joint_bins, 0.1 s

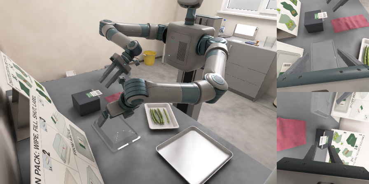R joints 97 17 -99 113 -137 88 9, 692 5 119, 77 1 -64, 64 1 77, 45. L joints 79 36 -65 57 -75 88 -68, 767 248 75, 2 -57 -82, -100 -3 0, 128. Torso joints 616. Base. Camera 1045 779 567, -52 -68 -51, -81 59 4

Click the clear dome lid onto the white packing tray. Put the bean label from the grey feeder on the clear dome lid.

126 127 127 123 126 125 126 91 126 128 128 127 128 127 126 254 128 128 128 128
